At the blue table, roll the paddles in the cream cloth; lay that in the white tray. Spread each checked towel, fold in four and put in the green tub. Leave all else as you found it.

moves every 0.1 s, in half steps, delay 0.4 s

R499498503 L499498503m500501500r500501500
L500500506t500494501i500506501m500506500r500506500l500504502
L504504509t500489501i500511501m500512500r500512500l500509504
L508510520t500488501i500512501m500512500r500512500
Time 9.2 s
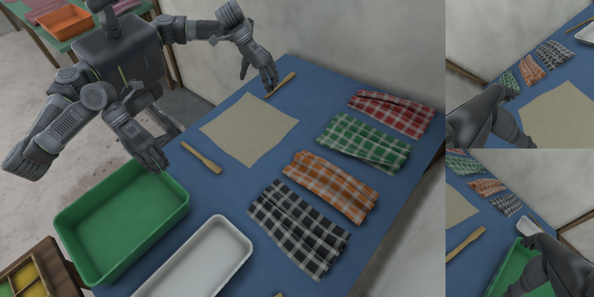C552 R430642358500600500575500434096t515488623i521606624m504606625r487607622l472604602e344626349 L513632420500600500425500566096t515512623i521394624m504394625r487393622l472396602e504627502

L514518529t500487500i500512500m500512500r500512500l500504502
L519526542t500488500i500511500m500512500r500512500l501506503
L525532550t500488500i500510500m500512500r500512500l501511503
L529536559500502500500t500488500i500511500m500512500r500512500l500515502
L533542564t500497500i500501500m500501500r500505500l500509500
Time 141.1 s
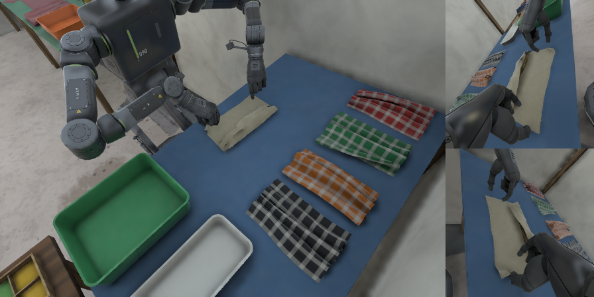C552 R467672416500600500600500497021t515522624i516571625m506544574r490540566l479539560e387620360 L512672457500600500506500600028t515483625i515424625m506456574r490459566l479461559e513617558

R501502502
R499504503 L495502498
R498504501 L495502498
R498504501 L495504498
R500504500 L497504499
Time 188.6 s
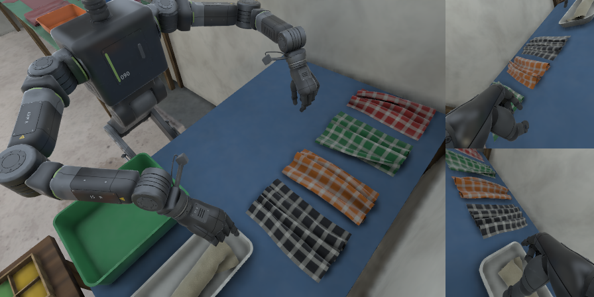C552 R477657306500600500596500471071t515489623i515606624m506544580r490540571l479537567e376602323 L551656414500600500460500592014t515474624i515433626m506457574r490459566l478461559e511614508

Rr500500499 B509499500
B523499500
B536499500
B543500500
B540499500
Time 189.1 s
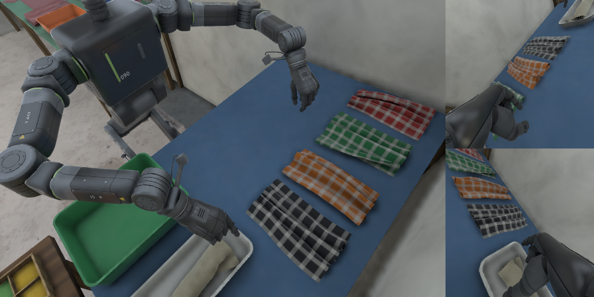C552 R477656306500600500596500471071t515488623i515606624m506543574r490540567l478539560e377602322 L551656414500600500460500592014t515474624i515433626m506457574r490459566l478461559e512614508

B529499500
B513500500
hold
hold
hold
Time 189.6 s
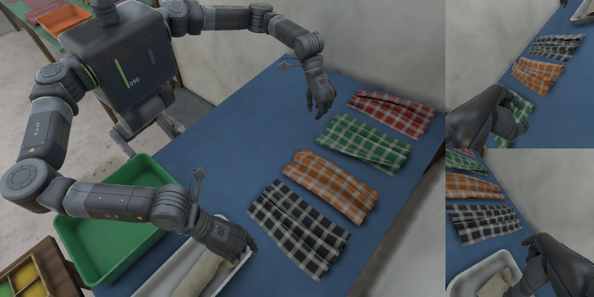C552 R492658292500600500596500471071t515488623i515606624m506543574r490540566l478539560e390602309 L565657400500600500460500592014t515474624i515433626m506457574r490459566l478461559e526614495

hold
hold
hold
hold
hold
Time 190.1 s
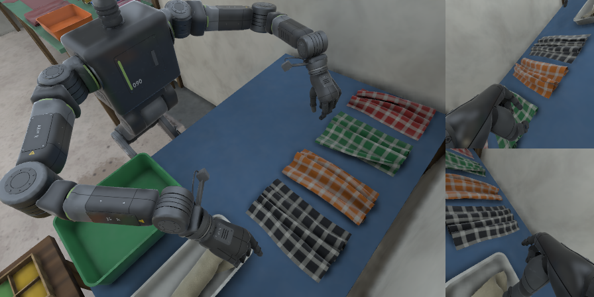C552 R491656293501600499596499472071t515488623i515606624m506543574r490540566l478539560e391602309 L565656402501600500460501592014t515474624i515433626m506457574r490459566l478461559e526614495

hold
hold
hold
hold
hold
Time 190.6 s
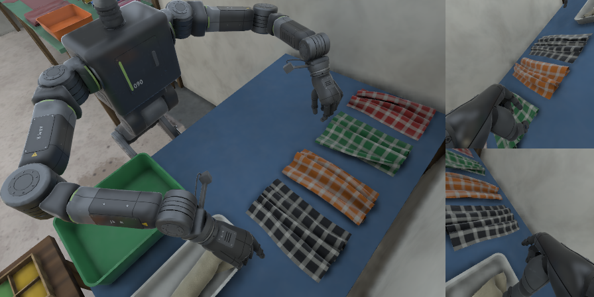C552 R492656292500600500596500471071t515488623i515606624m506543574r490540566l478539560e391602309 L565656401500600500460500592014t515474624i515433626m506457574r490459566l478461559e526614495

R499498503500502500500t500501501i500498501 L494496492t500503500i500496500
R503498503502504499500 L489496479498498501500t500509500i500491500
R511500506504508498500 L482498457499496503500t500514500i499486500
R516502508504510498500 L478500442498492505500t500516500i499484500
R522504511504514498500 L472500423498490505500t500517500i500483500
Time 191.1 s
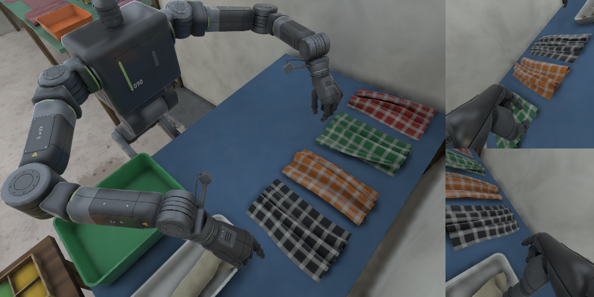C552 R492657292500600500596500471071t515488623i515606624m506543574r490540566l478539560e391602309 L565656400500600500460500592014t515474624i515433626m506457574r490459566l478461559e526614494

R526504511506516498500 L467500410496490506500t500518500i500483500
R529504512507518497500 L463500401496490506500t501516500i501485499
R532504515507520495500 L464502396495488509500t500512499i500490498
R533506517507522495500 L461502390495488509500
R535508516507522495500 L461504390495488509500e494504401
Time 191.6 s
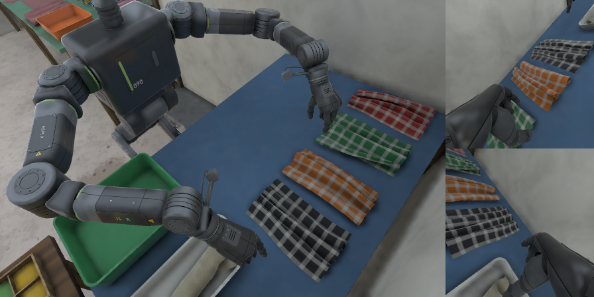C552 R496657294501600503593500463069t515489623i515603625m506543574r490540566l478539560e395603310 L561657387497600498456500590047t515495625i515410626m506457574r490459566l478461559e528617482

R533508517507522497500 L465504395494488507500
R533508517507522497500 L470502402494486507500
R531508517507520495500 L473504414496488506500
R528510515506520493500 L478504427495490504500
R526512515506520493500 L483510438493492505500
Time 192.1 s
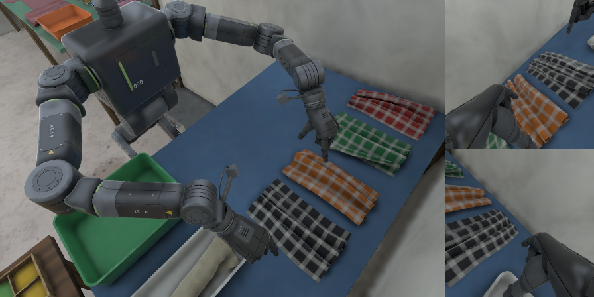C552 R505659297505599508585500448069t515489623i515603625m506543574r490540566l478539560e403604313 L551658361490599494447499585068t515510624i515399625m506457574r490459566l478461559e527619459

R526514515506518493500 L489516446493492505500
R526520515506518493500e526508515 L493526451494490507500
R527524517506520493500 L495532452494490507500
R524524516506520493500 L495536457495492504500
R521522515506516493500 L495532463495494504500
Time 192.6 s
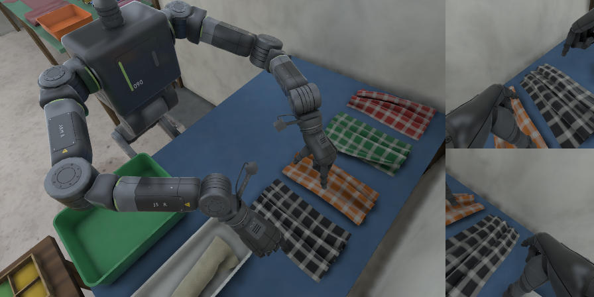C552 R512662301511599513575500434069t515489623i515603625m506543574r490540566l478539560e410607316 L546660342485598489440500580068t515511624i515399625m506457574r490459566l478461559e522620443

R515516511505512496500 L496524474
R510512509503508497500 L497516482496496502500
R504506505 L497508493
L497502499498498501500
hold
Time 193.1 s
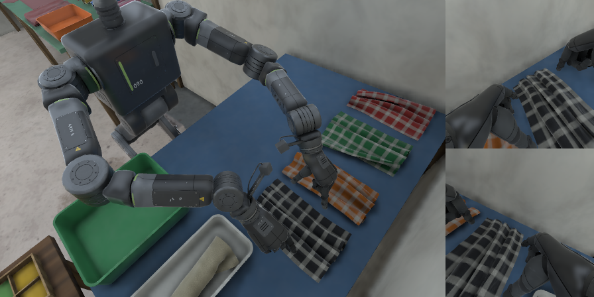C552 R519668304519597516565500424069t515489623i515603625m506543574r490540566l478539560e415610319 L545668331481597485435499576068t515511623i515399625m506457574r490459566l478461559e515622432

hold
hold
hold
hold
L499498503
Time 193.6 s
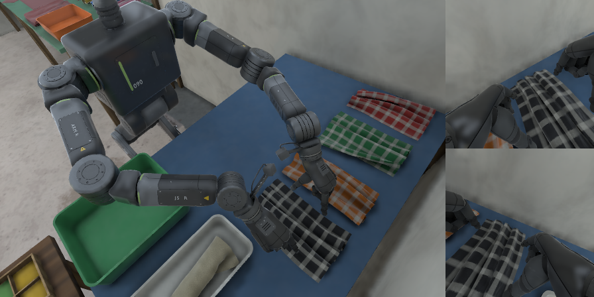C552 R520670305520597516563500422069t515489623i515603625m506543574r490540566l478539560e416611320 L545670329481597483434500575068t515511623i515399625m506457574r490459566l478461559e514623431

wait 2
R498512501 L499512503
R498528501 L499528503
R499542503 L499542503499500498500
R499542503 L499540503
R499530503 L499532503
R499518503 L496518502
R499508503 L498508501
R498504501 L499504503
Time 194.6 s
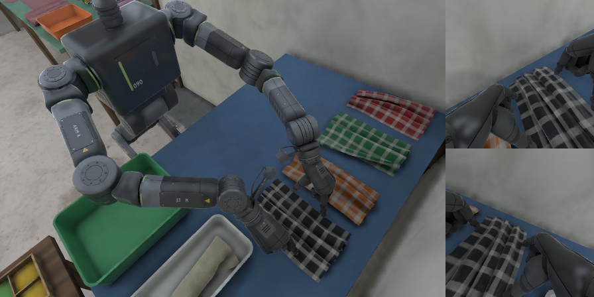C552 R520676305520597516563500422069t515489623i515603625m506543574r490540566l478539560e416615321 L545676329481597483434501575068t515511623i515399625m506457574r490459566l478461559e513626431

R498502501 L499502503
Li500496499
hold
Li500496498
Rt500501500i500502499 Li500498499
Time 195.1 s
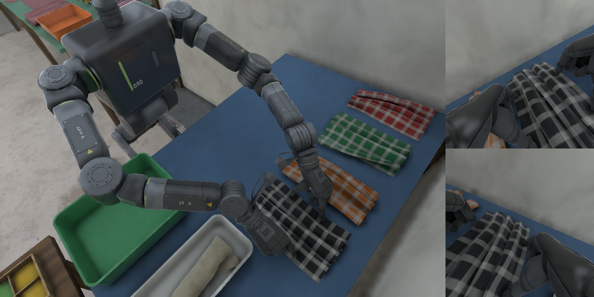C552 R520680305520597516563500422069t515489623i515603625m506543574r490540566l478539560e417616322 L545680329481597482434501575068t515511623i515399625m506457574r490459566l478461559e512627430

Ri499502499 Li500499500
Lt500499500i500501501
hold
hold
Ri500503499
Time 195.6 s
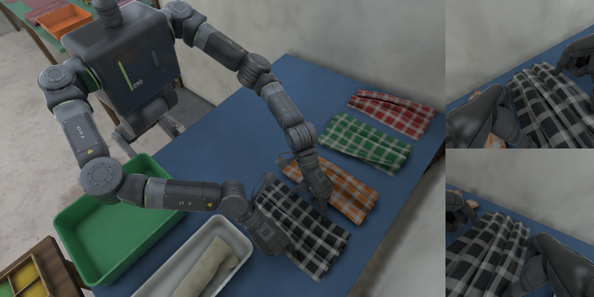C552 R520680305520597516563500422069t515489623i516602625m506543574r490540566l478539560e417617322 L545680329481597483434500575070t515511623i515395623m506457574r490459566l478461559e512627430

Ri500504499
hold
R495498504t500501500 L495500504
R491498510 L491500510
R483498518t499501500i500499500 L483500518t499498500
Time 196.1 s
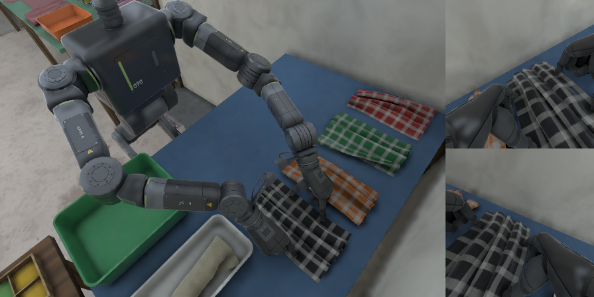C552 R520680305520597516563500422069t515489623i515604624m506543574r490540566l478539560e417617322 L545680329481597483434501575070t515511623i515396624m506457574r490459566l478461559e512627430

R476498525i500498501 L475500528e518510538
R468498533t499501500e473496483 L467500535e522512547
R464500539t499503500e471496482 L462500539
R461500542 L459500543t499499500
R459500543 L457500544t500497501
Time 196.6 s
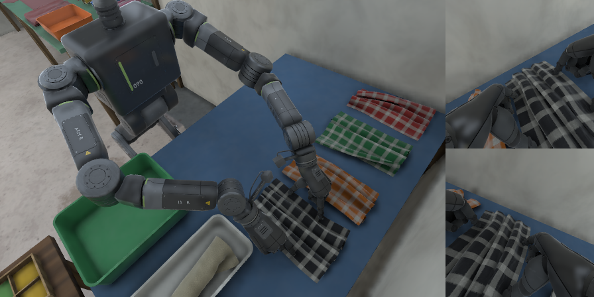C552 R517680307520597516562500422068t515491623i515605624m506543574r490540566l478539560e414617320 L542680331481597483434501575067t515509623i515397624m506457574r490459566l478461559e514628434

R457500544 L456500546t500498500
R459500543 L457502544
R462500539 L461502542
R467500535t500499500 L465502536
R474500526e487498495 L473502529
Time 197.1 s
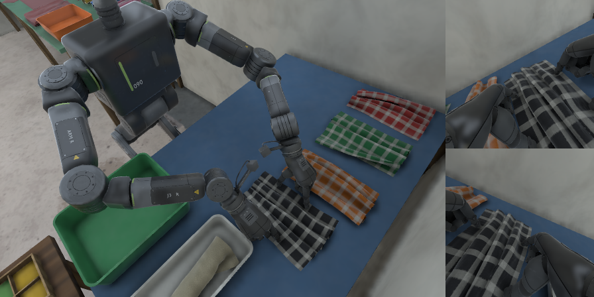C552 R508680317520597516562500422065t515494624i515604624m506543574r490540566l478539560e406617316 L533680341482597482434501575064t516506624i515397625m506457574r490459566l478461559e518632447

R482500520 L480502519
R491500510 L490500513
R495500504
hold
hold
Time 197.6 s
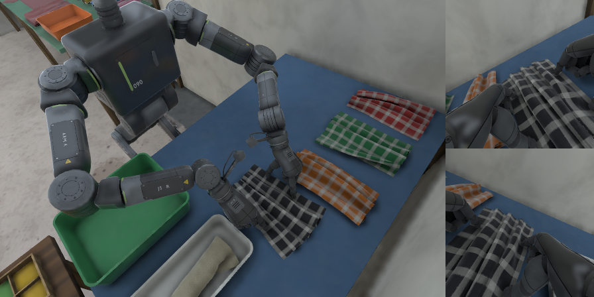C552 R501680324520597516563500422065t516494624i515604624m506543574r490540566l478539560e401617314 L526680349481597482434501575064t516505624i515397625m506457574r490459566l478461559e519635455

Rt499500500i500499500
hold
Lt498500500
hold
hold
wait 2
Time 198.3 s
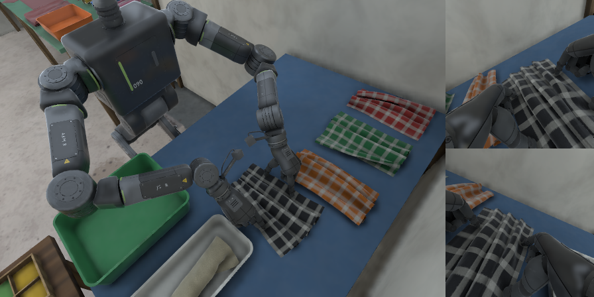C552 R501680325520597516562500422065t516494624i515604624m506543574r490540566l478539560e401617314 L526680349481597483434500575064t516505624i515397625m506457574r490459566l478461559e519635456

hold
Ri500499500
hold
Ri500498500
Ri500497501
Ri500496501
Rt498500500i500495502
Ri500494502
Ri500494502
Ri500494501
